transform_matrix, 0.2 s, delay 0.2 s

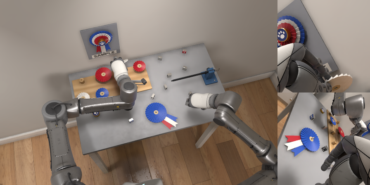R 575 -221 111, 33 1 -95, 7 100 4, 16, tips 15 28 134, 16 74 136, 7 47 80, -11 44 71. L 766 162 112, 57 18 -80, -68 -45 -58, 1, tips 17 -41 134, 26 -58 136, 7 -58 135, -11 -45 61. Base. Camera 55 -11 1328, 42 5 -91, 9 -100 -1
right matrix: -0.942 0.073 0.327 0.575 0.082 0.997 0.014 -0.221 -0.324 0.040 -0.945 0.111; gripper: 0.016; thumb: 0.015 0.028 0.134; index: 0.016 0.074 0.136; middle: 0.007 0.047 0.080; ring: -0.011 0.044 0.071
left matrix: 0.470 -0.676 0.567 0.766 -0.872 -0.454 0.180 0.162 0.136 -0.580 -0.803 0.112; gripper: 0.001; thumb: 0.017 -0.041 0.134; index: 0.026 -0.058 0.136; middle: 0.007 -0.058 0.135; ring: -0.011 -0.045 0.061
base: 0.000 0.000 0.000

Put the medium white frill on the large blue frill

right thumb: 0.014 0.028 0.134; index: 0.016 0.073 0.136; middle: 0.007 0.047 0.079
left matrix: 0.470 -0.676 0.567 0.767 -0.872 -0.455 0.181 0.160 0.136 -0.580 -0.804 0.120; gripper: 0.000; thumb: 0.018 -0.051 0.131; index: 0.025 -0.052 0.133; middle: 0.007 -0.054 0.133; ring: -0.011 -0.047 0.060
